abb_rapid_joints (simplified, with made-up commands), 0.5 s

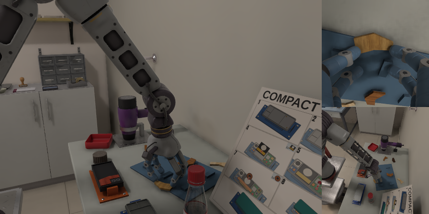R joints 0 26 119 13 28 -135, 788 29 27, 14 10 -99, -57 82 1, 43, tips 18 -30 146, 18 30 147, -18 29 146, -18 -29 147. Torso joints 406. Base. Camera 498 -600 436, 38 88 -27, 92 -40 -1
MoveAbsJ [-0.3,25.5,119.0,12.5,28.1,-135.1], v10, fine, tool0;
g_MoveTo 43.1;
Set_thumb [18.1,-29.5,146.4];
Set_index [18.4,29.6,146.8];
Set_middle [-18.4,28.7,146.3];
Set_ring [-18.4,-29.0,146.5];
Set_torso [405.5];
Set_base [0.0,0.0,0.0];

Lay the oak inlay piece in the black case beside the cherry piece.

MoveAbsJ [-0.3,25.6,119.0,12.8,28.1,-135.4], v10, fine, tool0;
g_MoveTo 25.7;
Set_thumb [18.1,-23.3,145.8];
Set_index [18.4,20.5,145.0];
Set_middle [-18.4,19.9,145.3];
Set_ring [-18.4,-19.7,145.5];
Set_base [0.1,0.0,0.0];
